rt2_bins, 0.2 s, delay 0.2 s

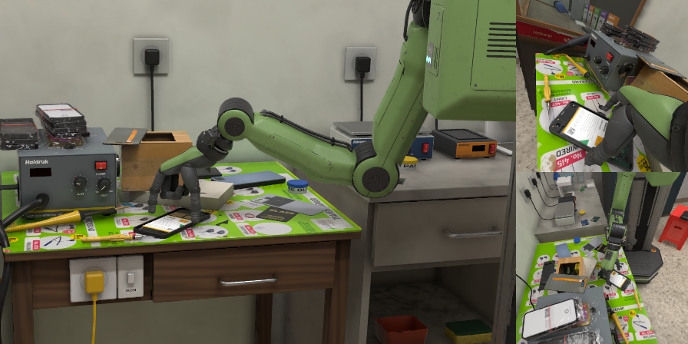R 555 -242 26, 10 16 -98, 85 -52 0, 59, tips 15 -3 124, 15 97 125, 7 44 73, -10 40 65. Camera 461 1363 527, -4 -97 -25, -100 3 3

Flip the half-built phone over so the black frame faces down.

0 128 132 122 130 126 128 99 128 128 128 128 128 128 128 128 128 128 128 128
